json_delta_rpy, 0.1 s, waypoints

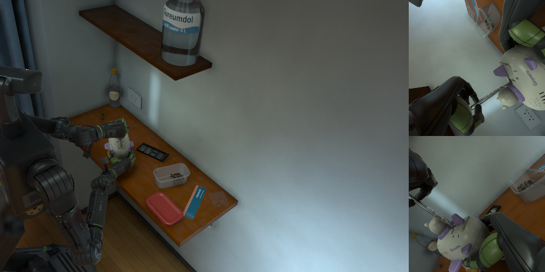R 460 17 80, 45 88 -11, 89 -46 -3, 73, tips 16 3 125, 21 92 126, 4 90 125, -12 85 121, -28 104 102. L 473 29 241, 76 64 -12, -63 77 9, 0, tips 18 -34 107, 19 -52 107, 6 -46 62, -10 -44 55, -22 -42 51. Base. Camera -286 -1063 1271, 61 49 -62, 71 -69 14

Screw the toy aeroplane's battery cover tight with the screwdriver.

{"right": {"position": {"x": -0.2, "y": 0.0, "z": 0.0}, "rotation": {"roll": 0.2, "pitch": -0.1, "yaw": 0.0}, "grip": 0.62, "thumb": {"thumb_x": 3.6, "thumb_y": 54.0, "thumb_z": -13.0}, "index": {"index_x": -1.3, "index_y": -36.4, "index_z": -4.5}, "middle": {"middle_x": 1.8, "middle_y": -19.2, "middle_z": -3.2}, "ring": {"ring_x": 0.0, "ring_y": -0.1, "ring_z": 0.0}, "little": {"little_x": -0.1, "little_y": 0.7, "little_z": -0.7}}, "left": {"position": {"x": 0.0, "y": 0.2, "z": -0.1}, "rotation": {"roll": -0.1, "pitch": 0.1, "yaw": -0.1}, "thumb": {"thumb_x": 1.8, "thumb_y": -13.2, "thumb_z": -5.1}, "index": {"index_x": 4.0, "index_y": 16.0, "index_z": -13.0}, "middle": {"middle_x": 0.0, "middle_y": 0.0, "middle_z": 1.0}, "ring": {"ring_x": -0.1, "ring_y": 0.0, "ring_z": -0.1}, "little": {"little_x": -0.2, "little_y": 0.3, "little_z": -0.3}}, "base": {"forward": 0.1, "left": -0.9, "turn_left": 0.0}}
